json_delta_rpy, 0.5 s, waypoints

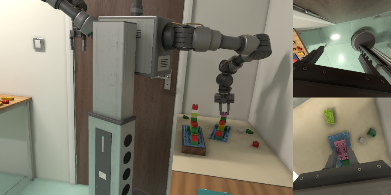R 464 -398 103, 14 -10 -99, 15 -98 12, 31. L 140 545 426, 0 0 -100, 0 -100 0, 110. Base. Camera -896 -687 496, 82 52 -24, 55 -84 6

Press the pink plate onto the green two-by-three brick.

{"right": {"position": {"x": 3.8, "y": -3.1, "z": -11.9}, "rotation": {"roll": 5.8, "pitch": 7.6, "yaw": 0.3}, "grip": 0.01}, "left": {"position": {"x": 0.4, "y": 0.1, "z": 0.0}}, "base": {"forward": 0.1, "left": 0.0, "turn_left": 0.0}}
